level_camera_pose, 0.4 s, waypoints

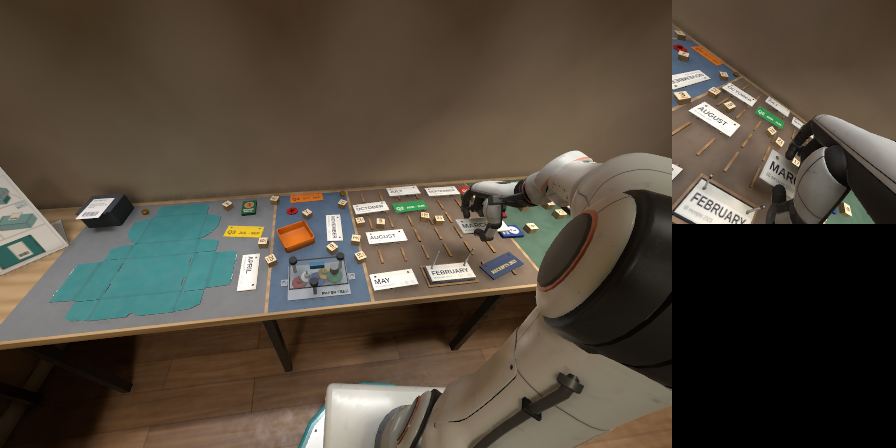R 401 519 528, 0 100 1, -9 -1 100, 30, tips 23 31 157, 23 101 157, 9 64 89, -15 61 80, -31 59 73. Base. Camera 1433, 0 69 72, 100 0 0
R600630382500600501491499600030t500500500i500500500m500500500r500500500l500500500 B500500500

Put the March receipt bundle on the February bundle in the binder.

R604630377500600500491500600015t500507498i501493497r500500499l501500500
